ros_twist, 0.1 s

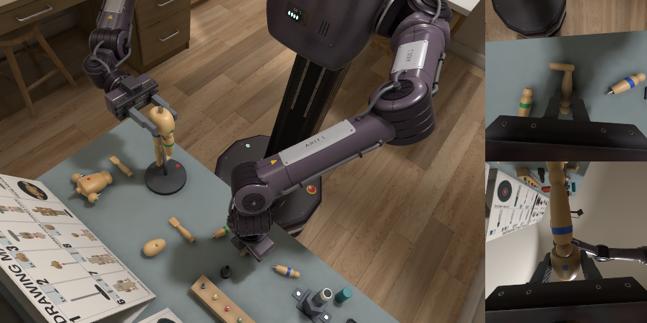R 543 -96 235, 7 100 0, -100 7 -1, 46. L 556 191 16, -17 3 -99, 20 98 0, 19. Base. Camera 887 284 827, -52 -26 -81, -60 79 13

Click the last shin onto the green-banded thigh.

right_twist: {linear: {x: 0.000, y: 0.000, z: 0.000}, angular: {x: 0.00, y: 0.00, z: 0.00}}
right_gripper: {position: 0.036}
left_twist: {linear: {x: 0.002, y: 0.000, z: 0.061}, angular: {x: 0.00, y: 0.00, z: 0.00}}
left_gripper: {position: 0.000}
cmd_vel: {linear: {x: 0.000, y: 0.000}, angular: {z: 0.00}}
